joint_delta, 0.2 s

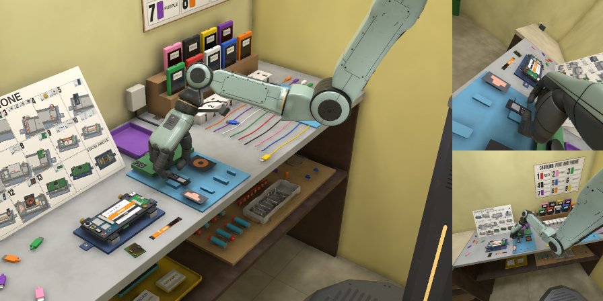R joints -20 16 84 33 -82 -62, 540 298 33, 1 1 -100, 12 99 1, 10, tips 22 35 128, 24 77 130, 8 52 90, -14 48 79. Torso joints 682. Camera -282 1248 874, 48 -70 -52, -82 -57 1

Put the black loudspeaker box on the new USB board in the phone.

R504499486507510490501t500500500i499500500m500500500r500500500
